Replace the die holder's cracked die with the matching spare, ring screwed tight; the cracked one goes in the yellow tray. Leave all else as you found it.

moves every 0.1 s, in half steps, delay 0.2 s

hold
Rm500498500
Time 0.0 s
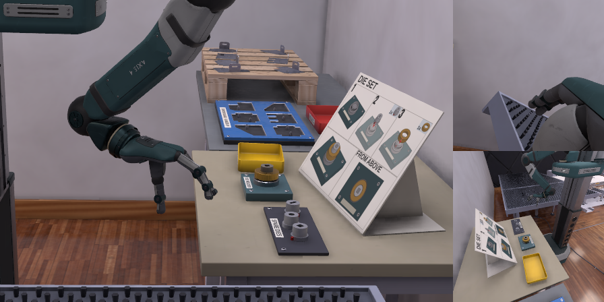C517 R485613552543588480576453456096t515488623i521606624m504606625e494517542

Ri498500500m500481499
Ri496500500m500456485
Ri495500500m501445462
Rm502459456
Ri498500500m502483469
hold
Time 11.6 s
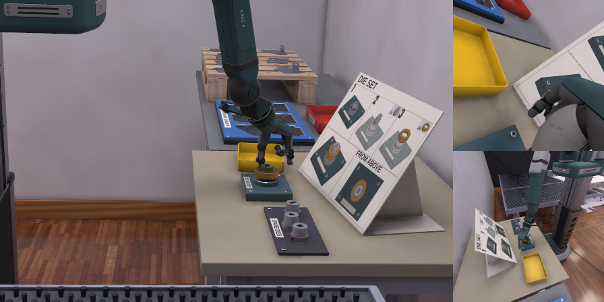C517 R534633670504600503581495559047t528506624i515592626m506544574e490498631

R523500463499508498500t491498500
R537500479499506498500t489503501
R544500495499504498500t488507501
R549500515t489512501
R543502533501498497500t495515501
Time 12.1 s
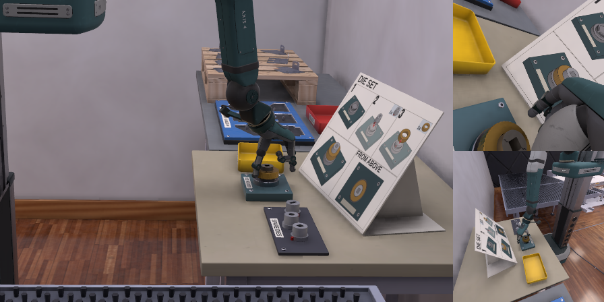C517 R537634660503600503584496554064t523489622i515592626m506544574e492498627

R523504542501496497500t506513502
R502504543500494500500t512509502
R482504537500492500500
R466504526502492499500t514497502
R456504509500494500500t514492501
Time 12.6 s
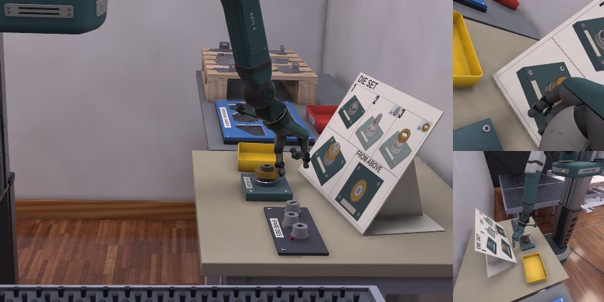C517 R545633668504600503583495556044t502509623i515592626m506544574e492501628

R453506493t512488501
R459504477498498501500t506485500
R466504465499500503500t500485499
R473504460497502503500t494488499
R480500461497502503500t493494499
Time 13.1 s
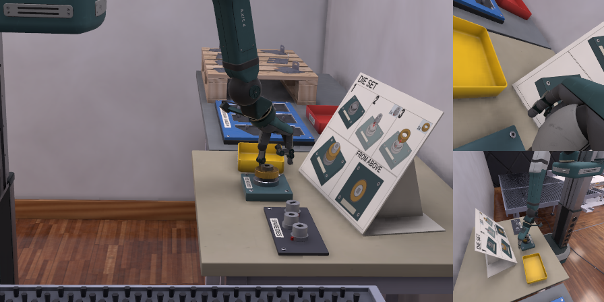C517 R534633670503600502580496559049t527504625i515592626m506544574e489498632

R484500464497504503500t492498500
R485500467497504503500t494504500
R493498479t495505501
hold
Rt499503500
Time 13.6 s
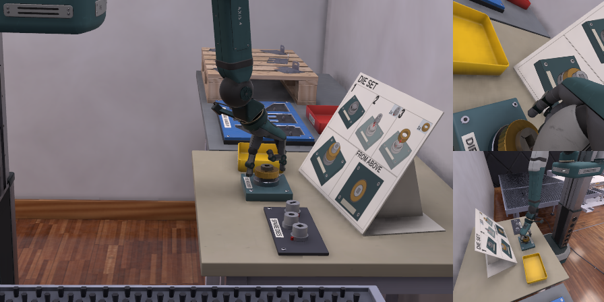C517 R530633661500600501583500556056t517497624i515592626m506544574e491495629

hold
Rt500505500i500496500
Rt500512500i500490500
Rt500513500i500490499
Rt500511500i500490500
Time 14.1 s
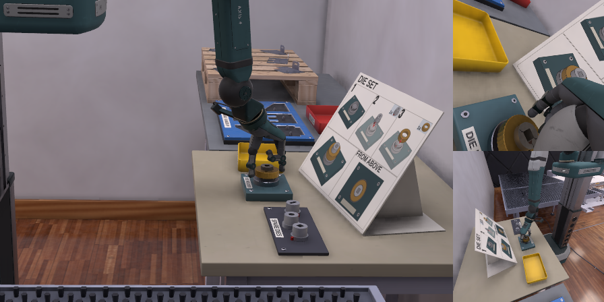C517 R530633660500600500583500556050t515503624i515591626m506544574e491495629

Rt500499500i500501500
Rt501504500i501497500m500500499
Rt501509499i501492499m500500497
Rt501512499i501489499
R500500500499498498500t501515499i501487499m500500497
R498500501494488496500i501487499m500500497
R499500503487478491500t500515498m500500497
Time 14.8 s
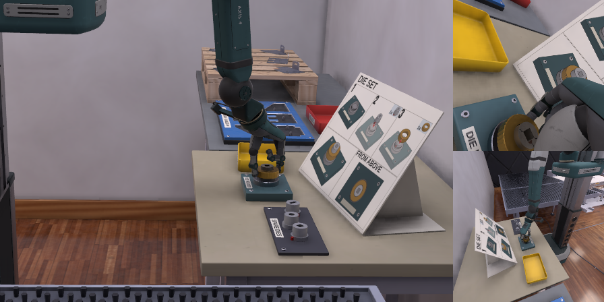C517 R529633660500600500583500556035t515513624i515581625m506544571e491495629

R497500503482468484500m500500497
R495502504480460480500m500500497
R495502504480458476500
R495502502481458473500m500500497
R495502502482460471500
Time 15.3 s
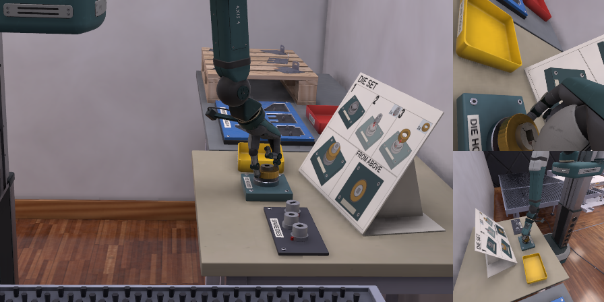C517 R529633660512599489567500574034t515513624i515581625m506544567e490495630

R494502501484462470500
R494502501486468473500m500501498
R496502500490476478500
R498496501496486486500
R500488500498496496500
